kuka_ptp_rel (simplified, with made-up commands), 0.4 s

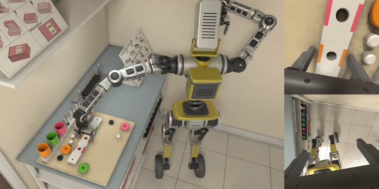R joints 145 40 -112 101 -48 98 -124, 366 -171 415, 0 0 -100, 0 -100 0, 110. L joints 117 103 92 40 -108 -68 20, -221 697 30, 0 0 -100, 35 94 0, 74. Torso joints 426. Base. Camera -1093 406 1250, 71 -4 -70, -3 -100 2

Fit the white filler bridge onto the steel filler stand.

L: PTP_REL {A1 0.05, A2 0.02, A3 -0.04, A4 -0.02, A5 -0.01, A6 0.02, A7 0.01}
L: GRIP(33.8)
